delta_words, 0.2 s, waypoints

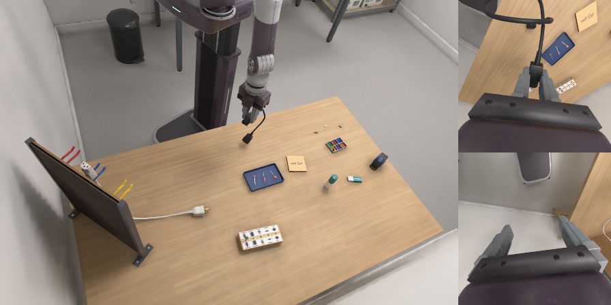R -286 610 1042, 0 100 0, 68 0 -73, 94. L 166 798 688, 2 100 -7, 80 -6 -60, 23. Base. Camera 1873, 10 83 55, 99 -12 0

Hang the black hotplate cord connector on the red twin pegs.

R left 1 tipaway 0 L right 10 up 110 tipnear 9 ccw 10 tipright 2 close 23 B501499500
